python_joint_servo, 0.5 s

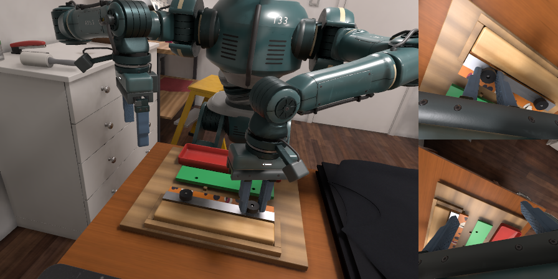R joints 88 48 -80 105 91 -99 109, 449 -204 142, 0 1 -100, -78 -62 -1, 110. L joints 95 18 -105 79 -83 78 79, 516 59 57, 0 -1 -100, 34 -94 1, 26. Torso joints 292. Base. Camera 936 34 400, -88 -14 -46, -20 98 8
right.servo_j([1.534, 0.832, -1.388, 1.840, 1.590, -1.720, 1.910])
right.gripper.move(0.110)
left.servo_j([1.649, 0.306, -1.829, 1.370, -1.444, 1.353, 1.384])
left.gripper.move(0.026)
torso.move(0.292)
base.move(0.000, 0.000, 0.000)

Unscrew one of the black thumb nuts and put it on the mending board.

right.servo_j([1.540, 0.831, -1.384, 1.839, 1.596, -1.727, 1.911])
left.servo_j([1.692, 0.299, -1.879, 1.379, -1.402, 1.323, 2.477])
left.gripper.move(0.022)
torso.move(0.289)
